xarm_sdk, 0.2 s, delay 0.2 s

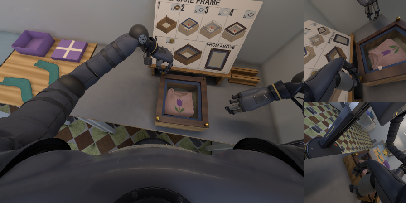R 304 -361 917, 23 10 -97, -38 93 0, 28, tips 14 25 125, 24 68 125, 6 68 126, -10 40 66, -21 39 60. L 510 -58 915, -1 0 -100, -15 99 0, 3, tips 15 -38 124, 23 -56 126, 6 -56 125, -10 -40 66, -21 -39 59. Base. Head 0 66. Camera 110 0 1418, 41 0 -91, 0 -100 0
right.set_servo_cartesian([304.0, -361.1, 917.4, 179.9, 14.7, -157.9])
right.set_gripper_position(250)
right.move_thumb(14.4, 24.9, 124.6)
right.move_index(24.0, 68.3, 125.4)
right.move_middle(6.0, 67.9, 125.5)
right.move_ring(-9.8, 40.3, 65.8)
right.move_little(-21.0, 38.7, 59.6)
left.set_servo_cartesian([509.8, -57.7, 915.2, -180.0, -0.3, -171.4])
left.set_gripper_position(25)
left.move_thumb(14.8, -37.9, 124.3)
left.move_index(23.5, -55.8, 125.6)
left.move_middle(6.3, -55.7, 125.5)
left.move_ring(-9.8, -40.1, 66.2)
left.move_little(-21.4, -39.1, 59.5)
base.move(0.0, 0.0, 0.0)
head.move(-0.1, 65.9)

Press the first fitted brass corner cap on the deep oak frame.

right.set_servo_cartesian([304.1, -361.2, 917.4, 179.9, 14.8, -157.9])
right.move_thumb(14.6, 24.5, 124.1)
right.move_index(24.0, 68.3, 125.3)
right.move_middle(6.0, 68.0, 125.5)
right.move_ring(-9.8, 40.2, 65.8)
right.move_little(-20.8, 38.7, 59.6)
left.set_servo_cartesian([507.1, -57.3, 910.3, -180.1, -0.4, -171.3])
left.set_gripper_position(21)
left.move_thumb(14.6, -38.0, 124.3)
left.move_middle(6.3, -55.8, 125.6)
left.move_ring(-9.9, -40.0, 65.9)
left.move_little(-21.1, -39.1, 59.1)
head.move(0.0, 65.9)
